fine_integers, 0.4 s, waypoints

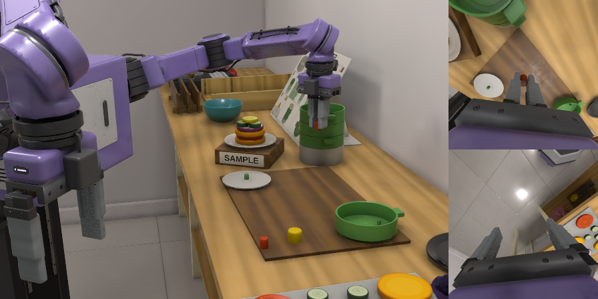R 468 -501 249, 0 0 -100, 0 100 0, 94. L 516 410 156, 0 -1 -100, 95 -32 0, 16. Base. Camera 867 -954 543, -39 87 -31, 92 40 -3
46765,-50148,24857,-3,31411,9,9400,51624,40969,15634,25481,18289,-64,1562,0,0,0

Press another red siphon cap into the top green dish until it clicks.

46772,-50139,24863,-2,31410,-1,9400,50169,53616,18731,25510,18311,-21,0,0,0,-4
